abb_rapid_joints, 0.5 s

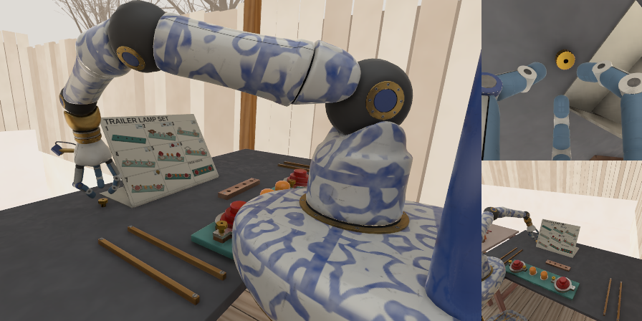R joints -33 73 -51 59 42 59 78, 694 61 61, 14 -20 -97, 4 -98 21, 37, tips 0 -26 147, 22 13 146, -23 13 146. Torso joints 583. Base. Camera 0 419 319, 53 -82 -23, -83 -55 3
MoveAbsJ [-32.7,72.7,-51.2,59.3,42.1,58.6,78.4], vmax, fine, tool0;
g_MoveTo 36.6;
Set_thumb [0.0,-26.5,146.8];
Set_index [22.5,13.1,146.3];
Set_middle [-23.0,12.8,146.4];
Set_torso [583.1];
Set_base [0.0,0.0,0.0];

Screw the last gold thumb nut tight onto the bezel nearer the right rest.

MoveAbsJ [-29.1,78.1,-49.7,52.9,42.6,57.5,80.0], vmax, fine, tool0;
g_MoveTo 36.7;
Set_thumb [0.0,-26.0,146.8];
Set_index [22.2,13.0,147.1];
Set_middle [-23.1,12.8,146.4];
